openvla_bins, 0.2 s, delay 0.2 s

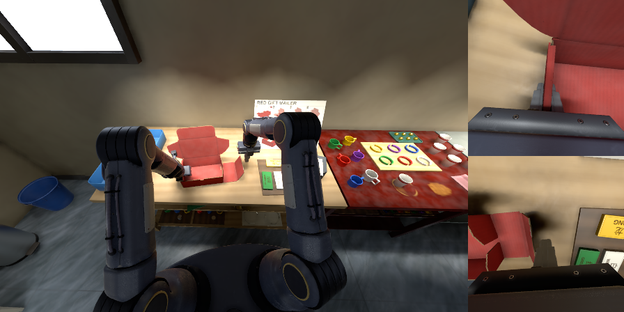R 70 19 858, -5 66 75, 99 -8 13, 0. L -278 102 870, -7 23 97, 99 -12 10, 9. Base. Head -9 49. Camera 742, 0 -66 -75

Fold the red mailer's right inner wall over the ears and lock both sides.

118 139 138 128 128 128 0 128 128 128 128 128 128 0 128 128 128 128 128
